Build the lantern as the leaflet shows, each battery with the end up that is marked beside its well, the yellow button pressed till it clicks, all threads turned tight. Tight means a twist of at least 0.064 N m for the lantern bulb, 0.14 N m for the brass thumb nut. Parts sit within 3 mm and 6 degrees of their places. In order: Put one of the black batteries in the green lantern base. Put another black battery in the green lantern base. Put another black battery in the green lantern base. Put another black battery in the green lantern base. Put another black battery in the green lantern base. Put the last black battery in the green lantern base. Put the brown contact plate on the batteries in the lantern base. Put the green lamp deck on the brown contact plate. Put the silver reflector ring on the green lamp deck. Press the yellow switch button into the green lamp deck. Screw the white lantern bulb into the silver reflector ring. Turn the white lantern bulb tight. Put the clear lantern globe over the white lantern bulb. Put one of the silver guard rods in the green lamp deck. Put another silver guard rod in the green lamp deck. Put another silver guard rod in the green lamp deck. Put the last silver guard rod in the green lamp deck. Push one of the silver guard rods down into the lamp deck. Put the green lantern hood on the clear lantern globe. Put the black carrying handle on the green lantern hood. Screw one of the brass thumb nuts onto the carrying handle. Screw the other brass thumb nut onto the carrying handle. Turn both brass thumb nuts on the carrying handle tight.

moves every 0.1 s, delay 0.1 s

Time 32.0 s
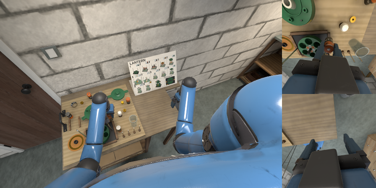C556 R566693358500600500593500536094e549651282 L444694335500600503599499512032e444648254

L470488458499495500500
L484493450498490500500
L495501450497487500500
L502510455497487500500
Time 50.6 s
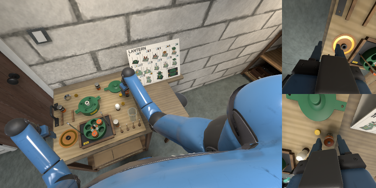C556 R473687382486598515574500567053e521640304 L369683297493600506589503545045e427650241

R501500500500499500475
hold
R500500500500500500500
hold
hold
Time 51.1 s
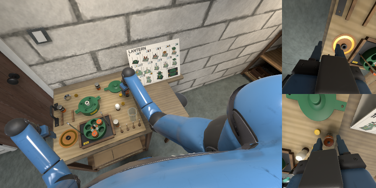C556 R473687382486598515573500568035e521640304 L369683297493600506589503545045e427650241

hold
R500498499
R497488498500500501495
R492476496502498502500
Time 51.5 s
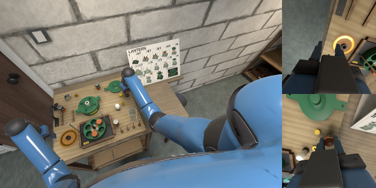C556 R472686381485598515573500568032e521640304 L369683297493600506589503545045e427650241

R478469489505495505500
R463468479508491508500
R455475469508481506500
R454484462506474503500
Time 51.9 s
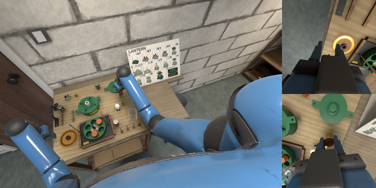C556 R461674375476595522565499576032e520641300 L369683297493600506589503545045e427650241

R457490456504475500500
R461492453502479497500
R463491451499485496500
R465489449497491497500
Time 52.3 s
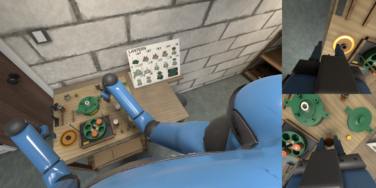C556 R442670355471594517535494593032e515642294 L369683297493600506589503545045e427650241

R467489448497496497500
R468490448497498496500
R468492449496499496500
R469497451496500496500
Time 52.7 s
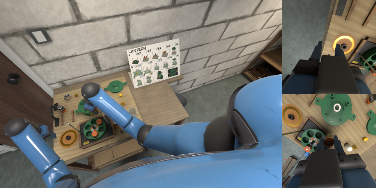C556 R426665330476597510529497596032e504639287 L369683297493600506589503545045e427650241

R474507458496500496500
R481515467497499497500
R489519481
R496517493
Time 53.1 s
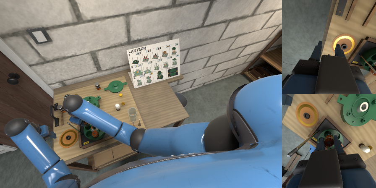C556 R417671316481598506528499596032e499638283 L369683297493600506589503545045e427650241

R500510499
R501503500
hold
hold
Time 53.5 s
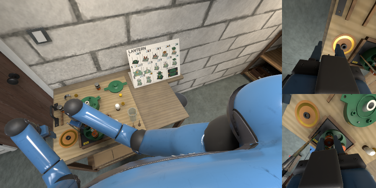C556 R417674315480598506528500596032e499638282 L369683297493600506589503545045e427650241

R500503500
R500506500
R501506500
R501504500500501501500
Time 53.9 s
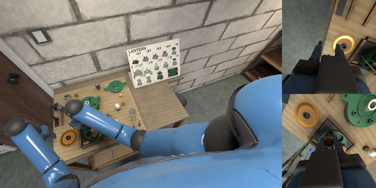C556 R417675315480598506528500596032e500639282 L369683297493600506589503545045e427650241

R500506500
R500508500
R500512500
R500515500
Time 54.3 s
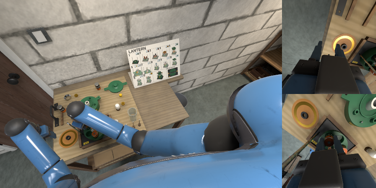C556 R417680315480598506529500596032e501639281 L369683297493600506589503545045e427650241

R501513500
R501509500
R500505500
hold
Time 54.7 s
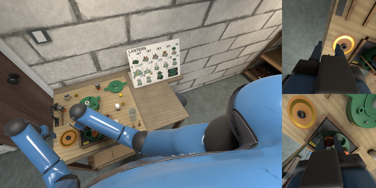C556 R417684315480598506529500596032e502640281 L369683297493600506589503545045e427650241

hold
R500500499500500500521
hold
hold
R501500500
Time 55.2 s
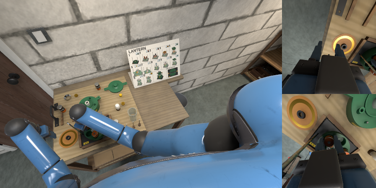C556 R417684315480598506529500596039e502640281 L369683297493600506589503545045e427650241

hold
hold
R500498500
R500492500
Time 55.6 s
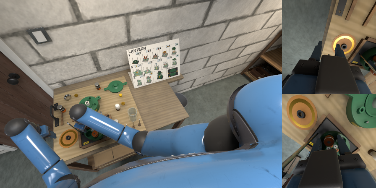C556 R417685315480598506529500596053e502640281 L369683297493600506589503545045e427650241

R500484500
R500479500
R501478499
R507480496501500501500
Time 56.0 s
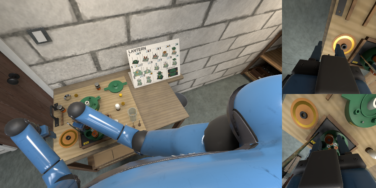C556 R417679315479598506529500596053e501639281 L369683297493600506589503545045e427650241

R516482491502501502500
R530486483502502505500
R542490477503503507500
R552495479503503507500
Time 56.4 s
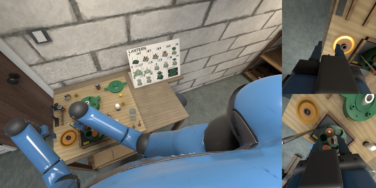C556 R424671311475597509530499595053e508644278 L369683297494600506589503545045e427650241

R556499486502503505500
R556504499501502502500
R551508513500501499500
R538506525497503496500
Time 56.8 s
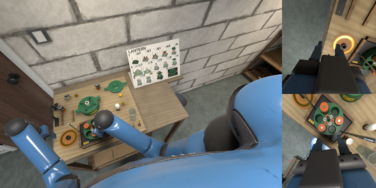C556 R450670307468594514534498594053e534652268 L368683297493600507589503545045e427650241

R524503533496505493500
R511506534496505492500
R505512528496505492500
R502516517
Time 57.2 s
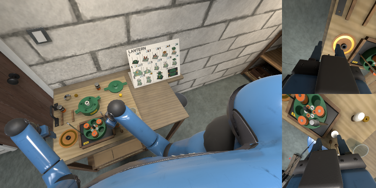C556 R459673319478597510540500592053e530651273 L369683297493600506589503545045e427650241

R501516507500501498500
R501510501
hold
R500500500500500500500
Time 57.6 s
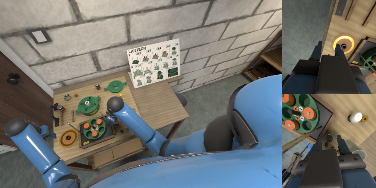C556 R460678323481598509542500591053e530651274 L369683297493600506589503545045e427650241

hold
R500501500
R500508500
R500514500
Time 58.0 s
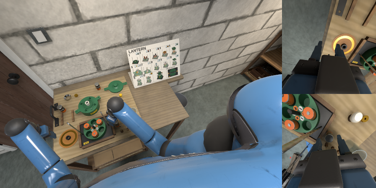C556 R460679323481598509542500591053e531651273 L369683297493600506589503545045e427650241

R500515500
R500513500
R500511500
R500509500
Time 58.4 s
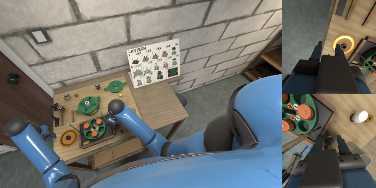C556 R459686323481598509542500591053e532652272 L369683297493600506589503545045e427650241

hold
hold
hold
hold
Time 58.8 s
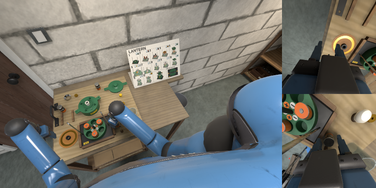C556 R459687323481598509542500591053e533652272 L369683297493600506589503545045e427650241

R500500500500500500475
hold
hold
hold
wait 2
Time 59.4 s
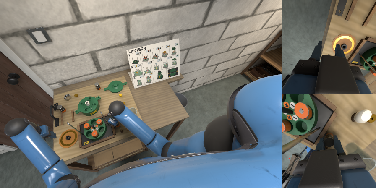C556 R459687323481598509542500591032e533652272 L369683297493600506589503545045e427650241

R500498501
R499489505500500501495
R498479511501499501500
R495472525502496502500
R490469538502494503500
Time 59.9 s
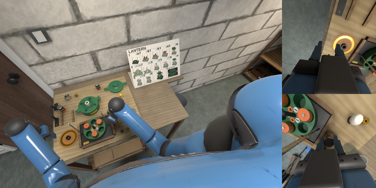C556 R458680329479597510539499592032e529651276 L369683297493600506589503545045e427650241

R478474538502492503500
R465483529502489502500
R451492516502486501500
R443497502502483500500
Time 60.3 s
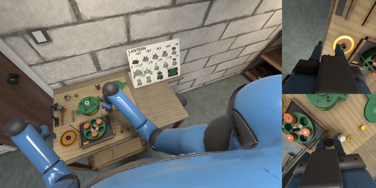C556 R447672341475596508527499596032e519646285 L369683297493600506589503545045e427650240

R447497486501478498500
R458496472500473497500
R474496463499470497500
R487498462498471497500
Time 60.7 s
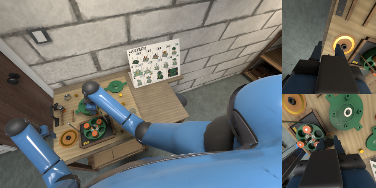C556 R426671331478598499485498599032e503638290 L369683297493600506589503545045e428650241

R494503472498480498500
R497509485499489499500
R499507494
R500502499500499500500
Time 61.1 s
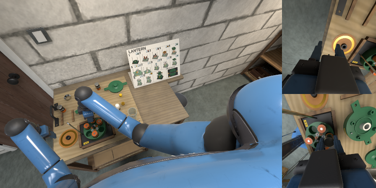C556 R424674323481598493465500594032e501637289 L369683297493600506589503545045e427650241

hold
hold
R500502500500500501500
R500505500
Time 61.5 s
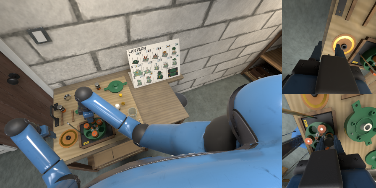C556 R423674323480598493465500594032e502638289 L369683297493600506589503545045e427650241

R500506500
R500505500
R500506500
R500509500
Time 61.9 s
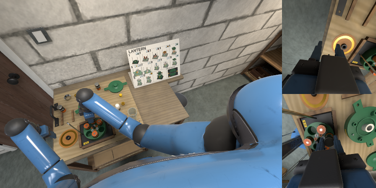C556 R423677323480598493465500594032e502638288 L369683297493600506589503545045e427650241

R501512499
R501515500
R500513500
R500509500
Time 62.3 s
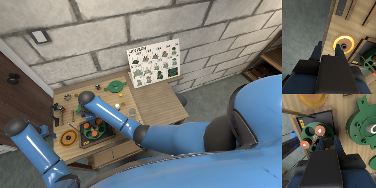C556 R423683323480598493465500594032e503639288 L369683297493600506589503545045e427650241

R500505499
R500501500
hold
hold
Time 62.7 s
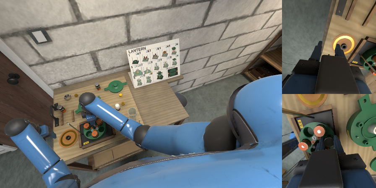C556 R423684323480598493465500594032e503639288 L369683297493600506589503545045e427650241

R500500500500500500510
R500500500500500500506
hold
hold
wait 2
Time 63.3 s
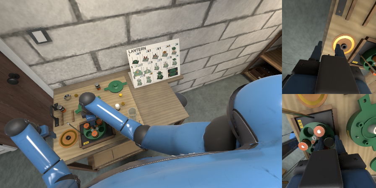C556 R423684323480598493465500594039e503639288 L369683297493600506589503545045e427650241

R500496500 L499496505501500501500
R500488500 L498488513504501502500
R500481500 L497482527509502504500
R501478500 L496480544514504507500
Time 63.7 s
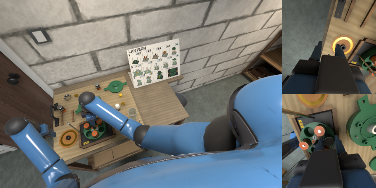C556 R423681323480598493465500594038e503639288 L368680301491599511590503544045e426649243

R503479505500501500500 L496483555515504508500
R506481514501504501500 L496489559513504506500
R512484527503508501500 L496495560510504504500
R518486542504513502500 L495500559506504501500
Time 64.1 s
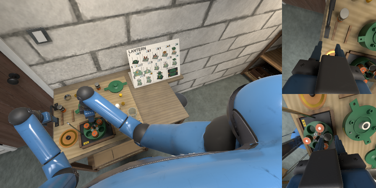C556 R425673326479598494467499594038e502638290 L366674322484594529592504540045e424647248

R524487552505516503500 L493503553503503499500
R527487555505517503500 L492504544501503498500
R531486550505518503500 L494506530
R537483543505517503500 L496509516500501499500
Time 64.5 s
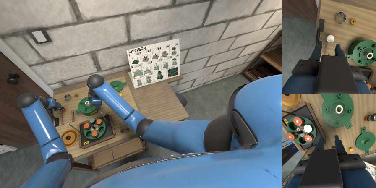C556 R434667347475597506489492599038e506638295 L363675344486593535594501535045e417640261

R544482530504519503500 L499508506
R552481517503523503500 L500503501
R554482508503524503500
R550485502503523503500
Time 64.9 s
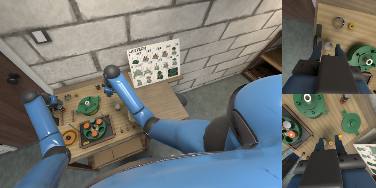C556 R454659361474595519520486597038e515641297 L363678349487593535594500534045e416638265

R539489499502520503500
R527493498501514502500
R516496499501508501500
R506499500500504500500
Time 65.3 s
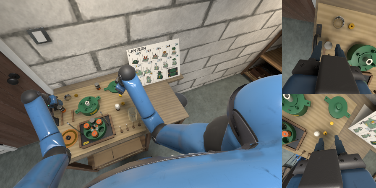C556 R471654362477593529548485587038e523646292 L362678349487593535594500534045e415638265

hold
L500500500
hold
hold
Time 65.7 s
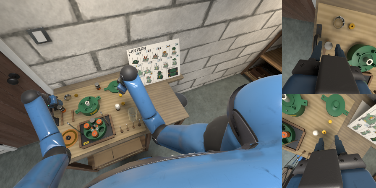C556 R473654362478593530551485585038e524646291 L362678349487593535594500534045e415638265

R500499499
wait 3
L500507500
L500514499
L501516499
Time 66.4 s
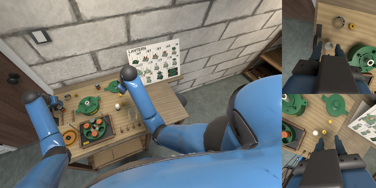C556 R473654362478593530551485585038e524646291 L362680349487593535594500534045e416638265

L500513499501500500500
L500511500
L500509500
L500504500
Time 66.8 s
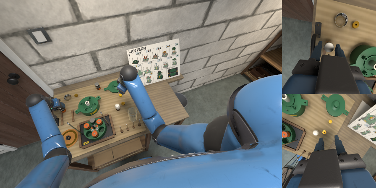C556 R473654362478593530551485585038e524646291 L362687349487593535594500534045e416639264

hold
hold
L501500500500500500483
hold
hold
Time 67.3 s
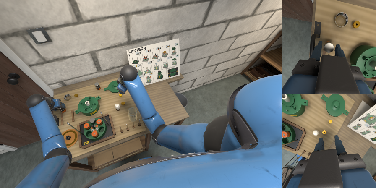C556 R473654362478593530551485585038e524646291 L363687349487593535594500534045e416639263

hold
hold
hold
L500497500500500500495
L501487500
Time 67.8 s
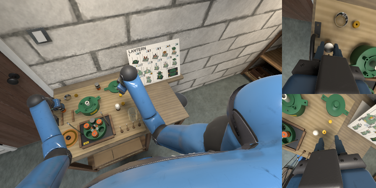C556 R473654361478593530551485585038e524646291 L363687349487593535594500534032e416639263

L506474500
L519463500501497501500
L534459499503494501500
L547465498504493502500
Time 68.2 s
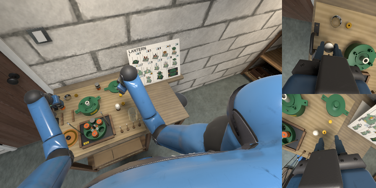C556 R473654361478593530551485585038e524646291 L371672349485592537592500539032e421641262

L556474498504492502500
L559481495504491501500
L559485489505491501500
L556489479504491501500
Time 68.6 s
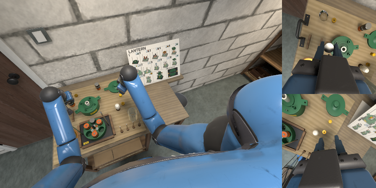C556 R473654361478593530551485585038e524646291 L392664347478589540587500549032e430645258

L551492468503491500500
L543496456501491499500
L535500447498491498500
L526504442496488496500
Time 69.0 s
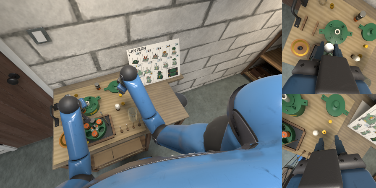C556 R473654362478593530551485585038e524646291 L414661328472588538579498561032e442652239

L518507441494485495500
L511515451494486496500
L507524465495489497500
L503525480496494499500
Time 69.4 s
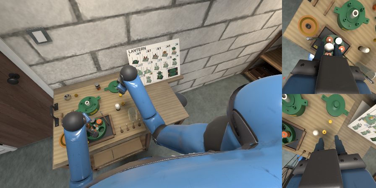C556 R473654362478593530551485585038e524646292 L420667308471592526565499576032e444653223

L501520492498498500500
L501512498
hold
hold
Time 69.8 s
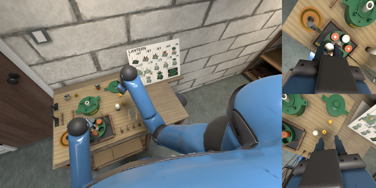C556 R473654361478593530551485585038e524646291 L420673305471593524564500577032e445653220

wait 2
L500502500
L500506499501499500500
L500506499
L500504500
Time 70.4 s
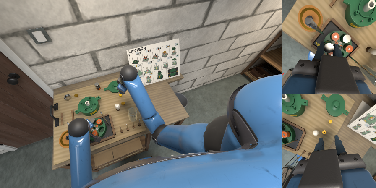C556 R473654361478593530551485585038e524646291 L420675305471592524563500578032e445653218

L500506500
L500509500
L500512500
L500514500
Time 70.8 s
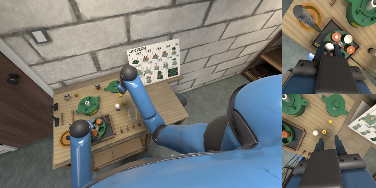C556 R473654361478593530551485585038e524646291 L420678305471592524563500578032e445653217

L500513499
L500510499
L500505500
hold
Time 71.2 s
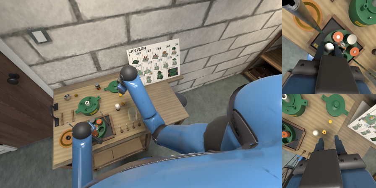C556 R473654362478593530551485585038e524646291 L420684305471592524563500578032e445652215

hold
L500500500500500500510
L500500500500500500506
hold
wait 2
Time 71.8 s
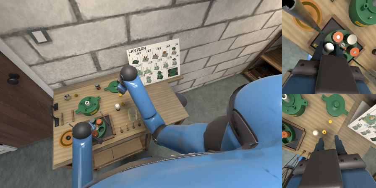C556 R473654362478593530551485585038e524646291 L420684305471592524563500578038e445652215

hold
L500496500
L500488500
L500481500
L500478500
